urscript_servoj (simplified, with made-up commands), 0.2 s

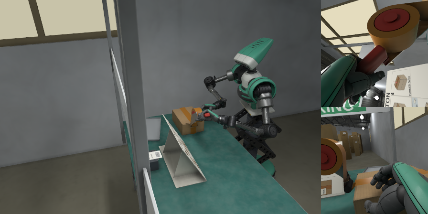R joints 76 20 -103 117 -22 -79 143, 463 136 122, 52 67 -53, 84 -29 47, 34, tips 15 22 124, 21 71 125, 4 71 125, -13 72 121, -27 74 109. L joints 5 36 28 111 97 -39 -103, 565 410 242, 95 15 -26, -27 82 -51, 0, tips 38 -62 117, 21 -46 95, 6 -32 80, -9 -26 74, -19 -27 79. Torso joints 223. Base. Camera 832 1732 1021, -2 -89 -45, -100 4 -5
right: servoj([1.3350, 0.3558, -1.8021, 2.0459, -0.3758, -1.3797, 2.4871])
right: rq_move(165)
right: set_thumb([0.015, 0.022, 0.124])
right: set_index([0.021, 0.071, 0.125])
right: set_middle([0.004, 0.071, 0.125])
right: set_ring([-0.013, 0.072, 0.121])
right: set_little([-0.027, 0.074, 0.109])
left: servoj([0.0866, 0.6318, 0.4952, 1.9304, 1.6918, -0.6741, -1.8013])
left: rq_move(255)
left: set_thumb([0.038, -0.062, 0.117])
left: set_index([0.021, -0.046, 0.095])
left: set_middle([0.006, -0.032, 0.080])
left: set_ring([-0.009, -0.026, 0.074])
left: set_little([-0.019, -0.027, 0.079])
set_torso([0.223])
set_base([0.000, 0.000, 0.0000])

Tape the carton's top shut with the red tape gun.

right: servoj([1.3295, 0.3556, -1.8020, 2.0439, -0.3694, -1.3769, 2.4938])
right: set_little([-0.031, 0.069, 0.109])
left: servoj([0.0932, 0.5974, 0.5332, 1.8842, 1.7603, -0.7153, -1.8670])
left: set_thumb([0.041, -0.068, 0.114])
left: set_index([0.021, -0.046, 0.091])
left: set_middle([0.006, -0.030, 0.078])
left: set_ring([-0.009, -0.026, 0.072])
left: set_little([-0.015, -0.025, 0.074])
set_base([0.000, 0.000, 0.0006])
